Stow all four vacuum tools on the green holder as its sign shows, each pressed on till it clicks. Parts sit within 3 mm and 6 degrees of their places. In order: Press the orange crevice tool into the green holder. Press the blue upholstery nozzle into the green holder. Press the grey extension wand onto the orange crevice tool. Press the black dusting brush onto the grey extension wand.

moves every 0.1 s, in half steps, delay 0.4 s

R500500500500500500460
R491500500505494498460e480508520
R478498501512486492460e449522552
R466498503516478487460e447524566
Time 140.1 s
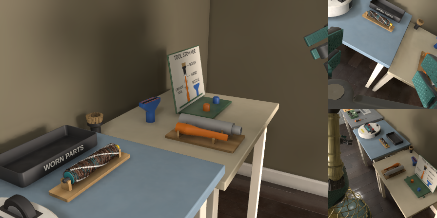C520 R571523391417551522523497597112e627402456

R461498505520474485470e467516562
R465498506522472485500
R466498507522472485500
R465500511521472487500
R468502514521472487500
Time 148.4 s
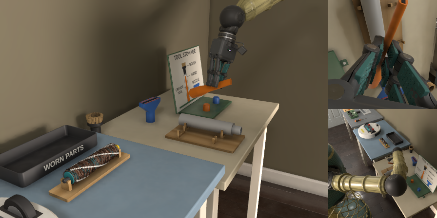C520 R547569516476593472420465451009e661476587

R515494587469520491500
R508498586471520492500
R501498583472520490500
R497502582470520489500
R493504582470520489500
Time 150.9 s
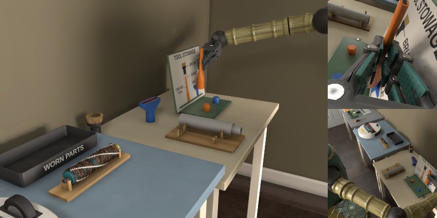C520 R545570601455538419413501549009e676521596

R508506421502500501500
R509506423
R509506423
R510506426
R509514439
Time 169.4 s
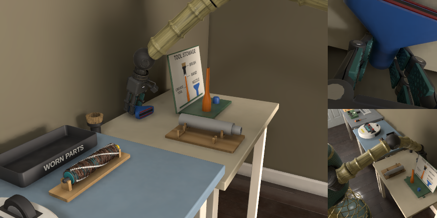C520 R468608561476594524444507417036e574479529

R510440507492528508500e527462514
R511454509490532509500
R513462510489534510500
R511462509489534510500
R512462507490534509500
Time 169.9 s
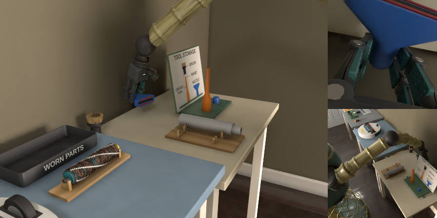C520 R469593562475594525437504422036e578468527

R514462508490534509500e522474510
R513462510492534509500e522474510
R513460510490534509500
R512462507490534509500e523476508
R512462507491534511500e525476509
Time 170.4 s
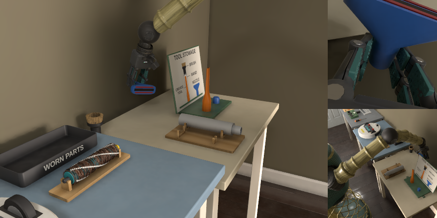C520 R472582564474593524416490446036e584460529

R513462510489534510500e520472500
R513460510490534509500e518470495
R514462508490534509500e522476505
R514464508491534511500e525478509
R515462511491534511500
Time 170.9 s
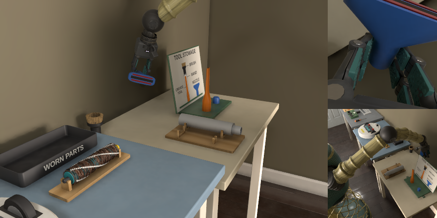C520 R476572567472593525405478478036e590453531

R515462511490534509500e524476504
R517460507490534509500e528478510
R518462510489534510500
R521462511488534512500
R523462512489534510500e529472499
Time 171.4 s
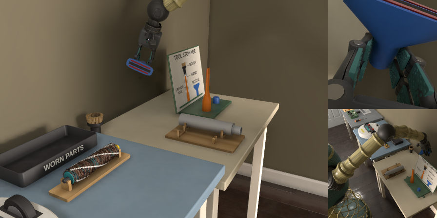C520 R480562570471592525406467512036e596445531

R524460510491534511500e532474507
R528462512491534511500e533472504
R531464514490532513500e531468494
R533464514488532512500e537470501
R536462513488532512500e545472511
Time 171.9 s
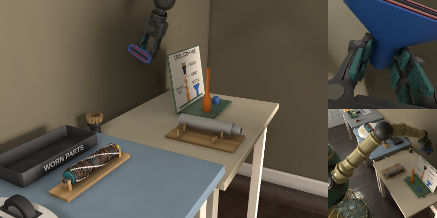C520 R485551573470592526419461545036e604438532

R541462516489534515500e547468503
R551464518489532515500e547460492
R557464518489530515500e554458491
R569464521490530518500e571460507
R583470525491530520500e582458507
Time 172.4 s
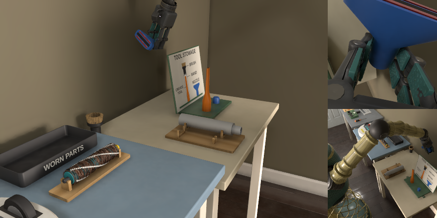C520 R493541577467590527443458571036e614430533

R591482526490526522500e579456495
R593498523491522525500e568460484
R584518517490522528500e547468477
R575538513490520528500
R566554509490518528500
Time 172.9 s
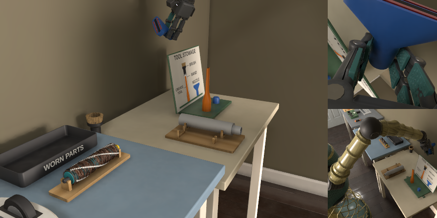C520 R511532583459587529475458587036e632419533

R559566506489518530500
R553572503490516533500e442510473
R550578500490514533500e432524490
R545586498490514533500e439540519
R542590499490514533500e452556551
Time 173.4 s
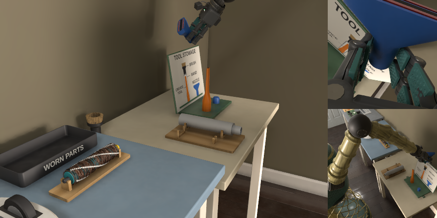C520 R534539587443576531503464593036e642411527

R540594498492514534500e462572577
R537596496492514534500e473586597
R535600494490512533500e481602609
R534598493490510533500e496614616
R528584495493510527500e519610611
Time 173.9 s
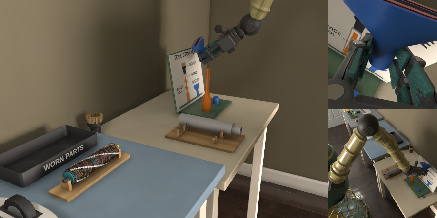C520 R547561587427559533526479594036e627419529

R523564497495508522500
R512534497496504514500
R504510495
hold
hold
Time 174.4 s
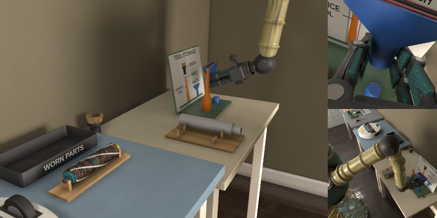C520 R557589585416537539542498591036e626451562

R513512499500498500500
R526526500
R526532500500498500500
R515532500
R507532499
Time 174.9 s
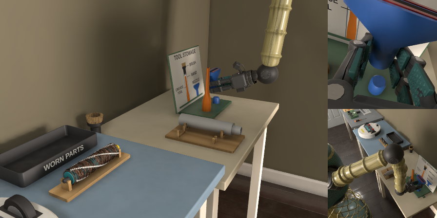C520 R558592585415534540542500591036e626454564

R501528498
R500526500
R500522500
R500514500
hold
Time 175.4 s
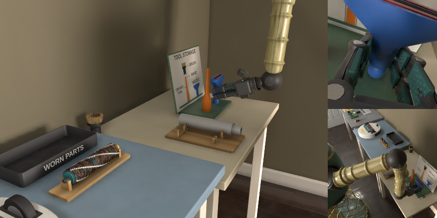C520 R563600585414534539541500591036e626461569

R501502498
hold
R501502498500500500533
hold
hold
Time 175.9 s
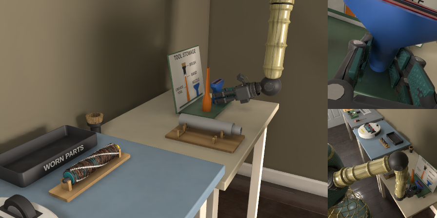C520 R563605585414534539541500591036e625466571

hold
hold
hold
hold
hold
R499496497
